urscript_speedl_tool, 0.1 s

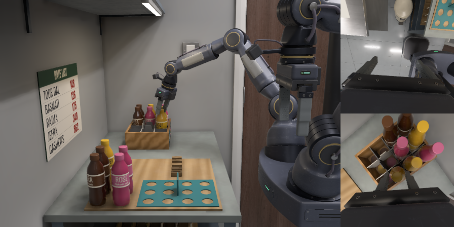R -51 344 1552, -28 94 18, 56 0 83, 45. L 250 174 656, 0 100 0, 5 0 100, 110. Base. Camera 510, 0 23 97, 100 2 0

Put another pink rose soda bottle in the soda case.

speedl(in_tool([0.021, -0.007, -0.052, 0.00, 0.00, 0.00]), a=5) # right
rq_move(151) # right
speedl(in_tool([0.000, 0.000, 0.000, 0.00, 0.00, 0.00]), a=5) # left
rq_move(0) # left
set_base([0.000, 0.000, 0.00])
